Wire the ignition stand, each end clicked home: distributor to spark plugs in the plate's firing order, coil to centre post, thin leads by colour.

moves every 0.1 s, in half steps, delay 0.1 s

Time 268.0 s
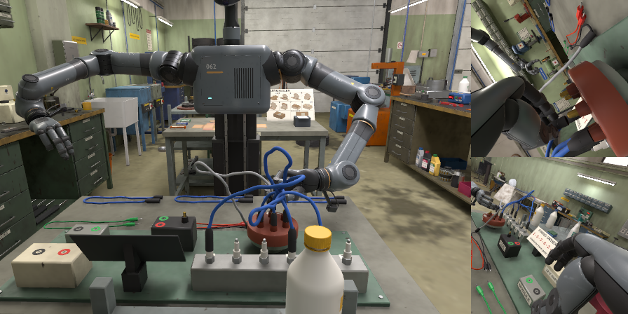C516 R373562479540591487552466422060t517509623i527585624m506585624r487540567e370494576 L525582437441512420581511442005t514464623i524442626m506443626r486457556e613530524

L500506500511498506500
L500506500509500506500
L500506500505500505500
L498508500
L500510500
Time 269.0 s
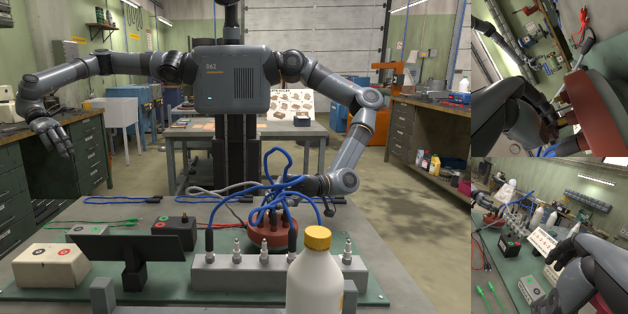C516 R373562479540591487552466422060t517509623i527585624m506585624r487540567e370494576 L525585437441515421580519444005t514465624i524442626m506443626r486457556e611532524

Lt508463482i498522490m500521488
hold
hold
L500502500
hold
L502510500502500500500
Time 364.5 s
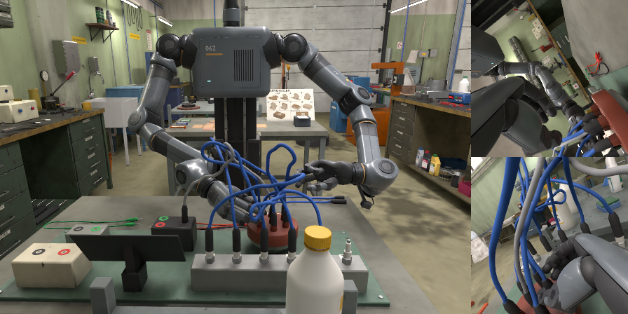C516 R515586432591542498500496400022t516527623i525567625m506566624r487540567e419547527 L548577452421507439561512422022t517472624i525434625m506434624r487460566e606531535

hold
Ri500495500m500496500
Rt500503501i500495500m500496500
Ri500495500m500496500
Rt500498500i500495500m500496500
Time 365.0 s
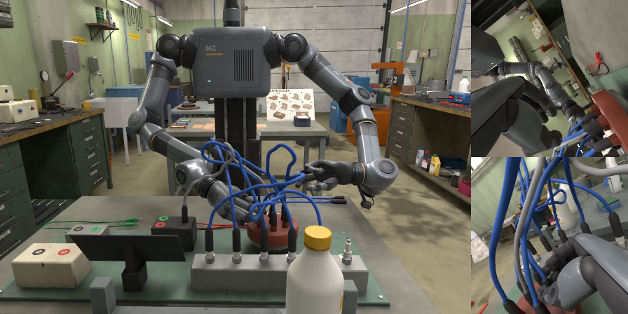C516 R516586432591542498500496400014t517531623i525561625m506561624r487540567e419547527 L548577452421507439561512422022t517472624i525434625m506434624r487460566e606531535

Ri499494500m500495500
Ri499494500m500501500
Ri499493500m500501500
Rt500501500m500499499
Rt501514497i499491496m500492497r500500499
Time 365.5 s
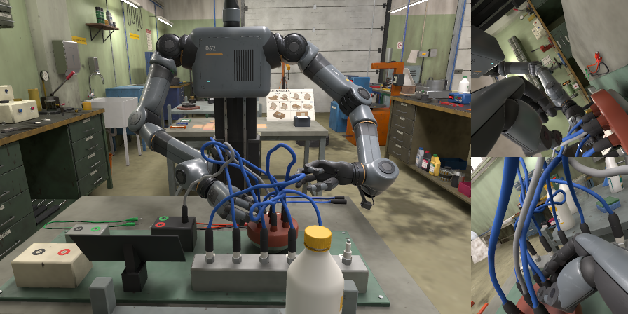C516 R515586432591542498500496400012t517529623i524556626m506559625r487540567e419547527 L548577452421507439561512422022t517472624i525434625m506434624r487460566e606531535

R502500502t503527491i499485493m500486494r500500497
Rt504536484i498479489m500482491
Ri498480490r500500497
Rr500500497
Rr500500497
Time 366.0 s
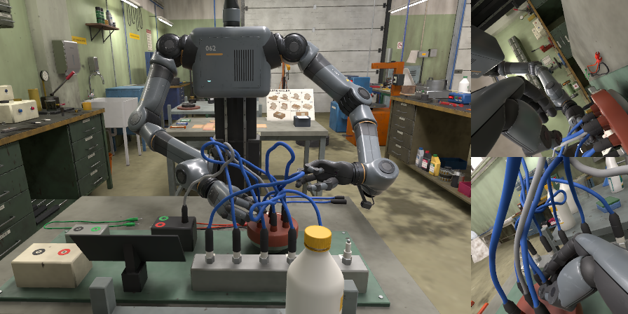C516 R516586432591542498500496400006t517532623i524553625m506556624r487540564e419547527 L548577452421507439561512422022t517472624i525434625m506434624r487460566e606531535

Rt505534484i498479490m500482491r500500497
hold
R498502502496500493500r500501497
R496504503488500480500
R496504503485500479500
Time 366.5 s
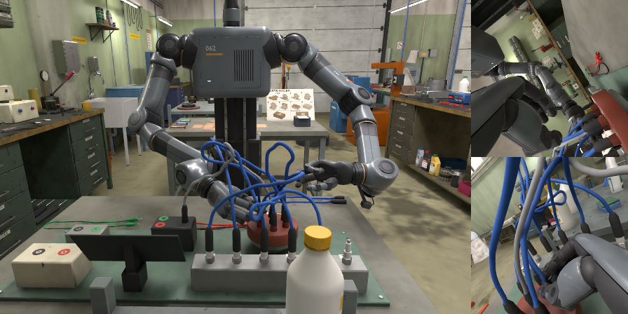C516 R515586432592540498500495400006t517533623i524554625m506556624r487540560e419547527 L548577452421507439561512422022t517472624i525434625m506434624r487460566e606531535

R496502503t504535484i498478490r500501498
R498500502497500496500
R500500502
hold
R500506502
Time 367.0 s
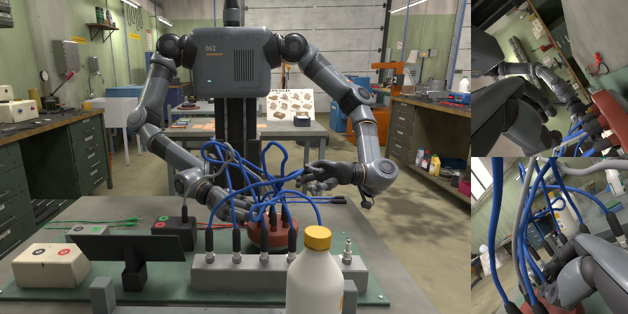C516 R515586432595531496499489401006t517533623i524554626m506555624r487542557e419546526 L548577452421507439561512422022t517472624i525434625m506434624r487460566e606531535

R498514502502500502500
R496522503
R496530503505500503500
R496532501
R495532503
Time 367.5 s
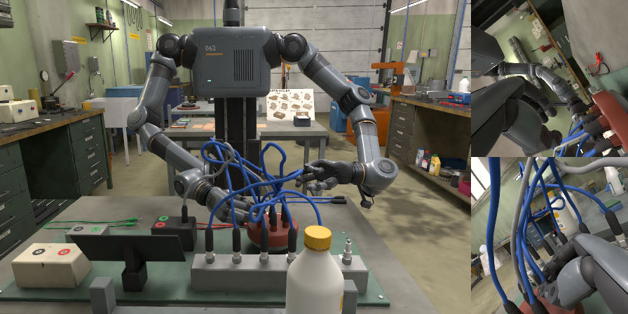C516 R515587432595531496499489401006t518533623i524555626m506556624r487542556e419546525 L548577452421507439561512422022t517472624i525434625m506434624r487460566e606531535

hold
hold
R496522503
R498514502503500504500
R500506502500500500500
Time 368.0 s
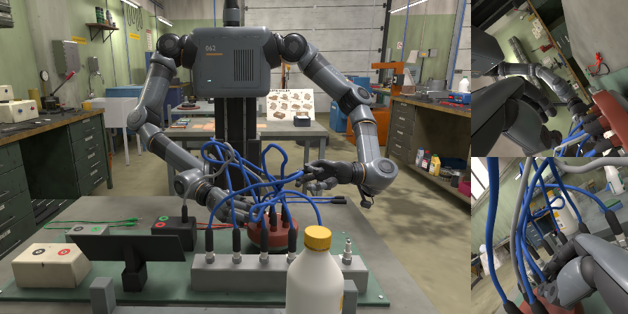C516 R515587432595531496499490401005t519533623i524555626m506556624r487542556e419546525 L548577452421507439561512422022t517472624i525434625m506434624r487460566e606531535

R500498502
R500494502498500500500
R502494502498500498500
R502494502
hold
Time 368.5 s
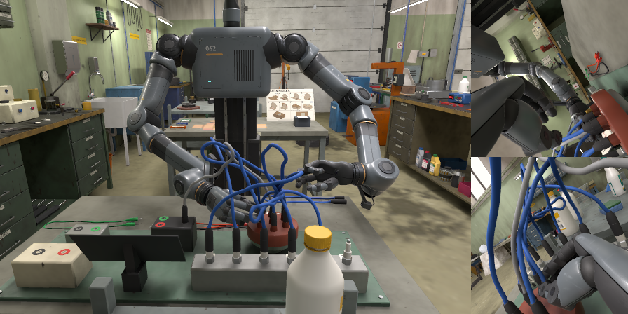C516 R515586432595531496499489401005t518533623i524555626m506556624r487542556e419546526 L548577452421507439561512422022t517472624i525434625m506434624r487460566e606531535

hold
R500500502500500500500t503534485i498480492m500482491r500501500
R498506502t502526490i499485494m500488494r500500502
R499504504t500508498i500500498m500501499r500499505
R499498504t499496500i501510499m500509500r500500507
R491494504t499494500i501512499m500510500r500500507
R476490503t499493500i501512499m500510500r500499505
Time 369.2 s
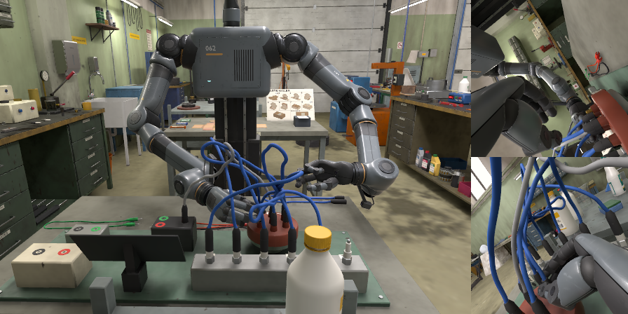C516 R515586433595531496499489401009t518533623i524558626m506559624r487541561e419546526 L548577452421507439561512422022t517472624i525434625m506434624r487460566e606531535

R465494509i501506499m500505500r500498504
R461496518t500499500i500501499m500501500r500499502
R459494527i500498500
R458490533
R464492532m500499500
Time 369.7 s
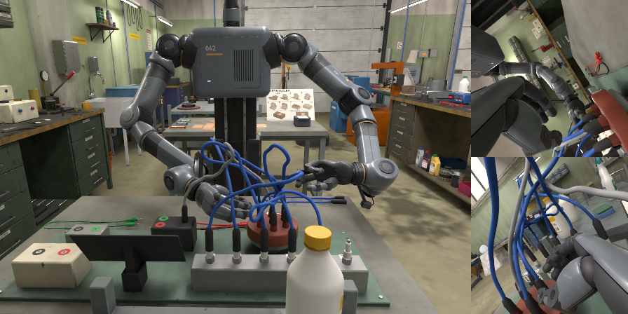C516 R506584436595531496499489401024t517527623i525568624m506567624r487540567e411545530 L548577452421507439561512422022t517472624i525434625m506434624r487460566e606531535

R474494524i500499500
R486496511
hold
hold
hold
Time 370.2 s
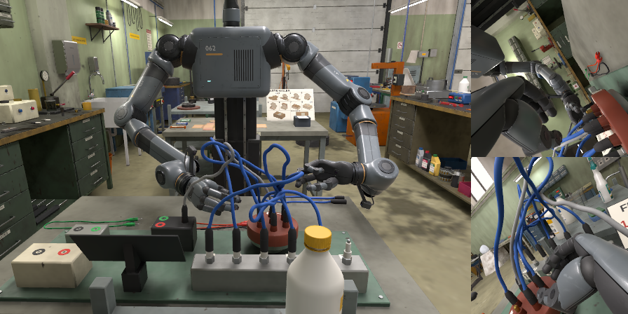C516 R500583441595531496499489401022t517527623i525566624m506566624r487540567e405544535 L548577452421507439561512422022t517472624i525434625m506434624r487460566e606531535

R485496528498498500500i500499500 L517492513503502495500
R469490558496496503500t500503500m500499500 L532486528506504491500
R455486577494486509500t500501500 L540486537508510482500
R447484580489476515500t500503500i500498500m500498500 L541490540513514475500
R442484573485470515500t500499500i500500501m500500501e412400480 L545496540514516470500
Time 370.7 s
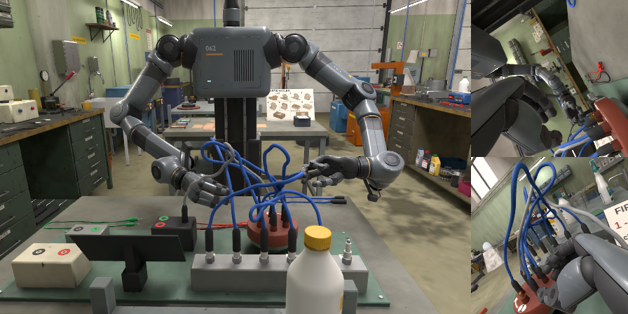C516 R495581452594534499504487401020t517529623i525565624m506566624r487540567e396540542 L553575457420515443559510420022t517472624i525434625m506434624r487460566e611526538

R441488568484468513500i500501500 L548504543514516470500
R437488562484468513500i500501500m500501500 L553508548514516470500
R439488560482466512500 L557510556512516471500
R442490555482466512500 L555512560512516471500
R444492546482466510500 L553516560512516469500
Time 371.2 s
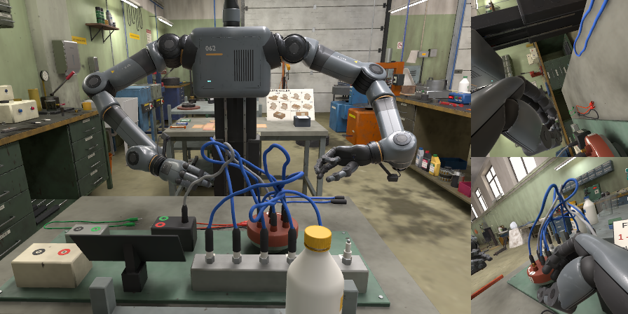C516 R478579471586547518533475409021t517528623i525566625m506565625r487540567e378515538 L567577470421544458549506413022t517472624i525434625m506434624r487460566e619511541

R450496535482466510500 L549516557512518469500
R457498527483466508500 L544516556510516469500
R461500520483466508500 L540518553510516469500
R466502513483466508500 L535518552510516469500
R471504508483466506500 L531518551510516467500
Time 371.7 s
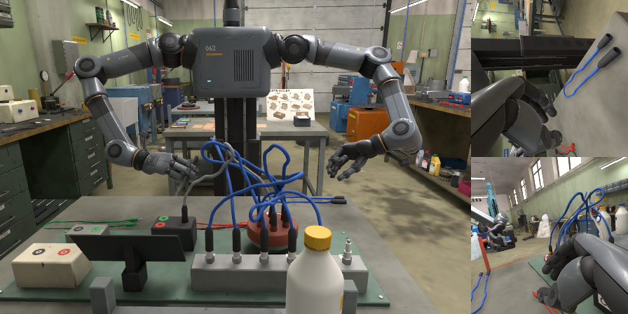C516 R465578481574559534560465428021t517528623i525566625m506566624r487540567e375503534 L580582486432569475537502407022t517472624i525434625m506434624r487460566e623497543

R476506503483466506500 L527518550508516468500
R479506496485466505500 L520518547508514468500
R482506493485466505500 L516518546508514468500
R484508491485466505500 L511520543507516466500
R487508488487466505500 L506520540505516466500
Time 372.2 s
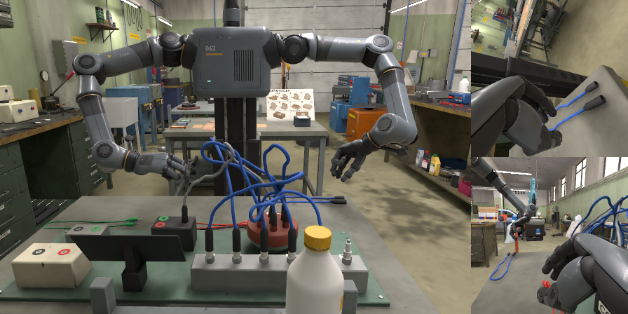C516 R457580482558568545581460457021t517528623i525566625m506566624r487540567e378501526 L588588500454588489524500403022t517472624i525434625m506434624r487460566e624488543

R490510484487466505500 L503520536506514468500
R492512481485466505500 L503522532506514468500
R496512480485464505500 L502526528503514467500
R497510478487466507500 L501528522503514467500
R497512476487466507500 L500530518503514467500
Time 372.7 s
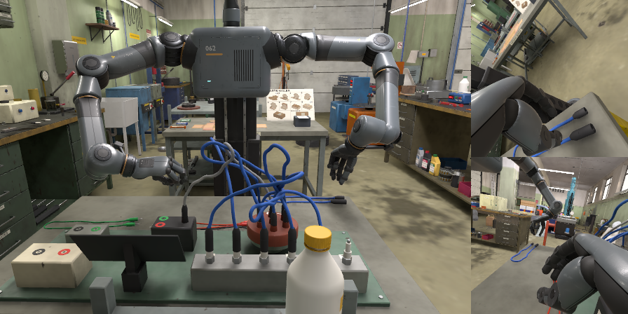C516 R454583478540577551591459490021t517528623i525566625m506566624r487540567e386503514 L590595510482598497510499401022t517472624i525434625m506434624r487460566e624488542

R499512476485466505500 L500530512501514467500
R500512480485466505500 L500530508499510476500
R498510482487468505500 L499528504499506484500
R498506490493480504500 L500516502
L500504502502502498500
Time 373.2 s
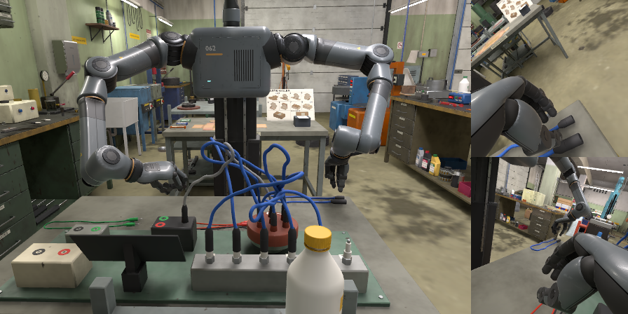C516 R452587472520585550590465524021t517528623i525566625m506566624r487540567e397505504 L591603513507600498500498400022t517472624i525434625m506434624r487460566e622498538

hold
R500500500 L498500500500500500500
hold
hold
hold
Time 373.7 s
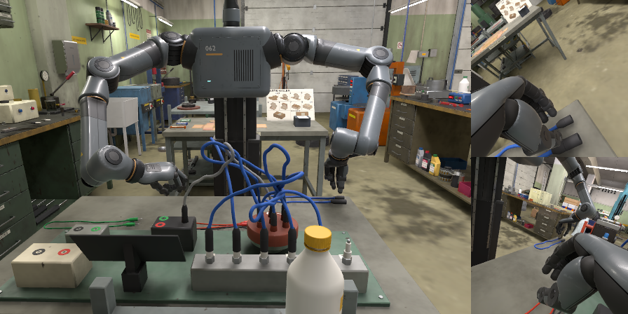C516 R452587472518585549590466527021t517528623i525566625m506566624r487540567e398505503 L591603513508600498499498400022t517472624i525434625m506434624r487460566e622499538

L501518514500504498500
L501538526499506496500
L500542520499504496500
L502536508
L502526502
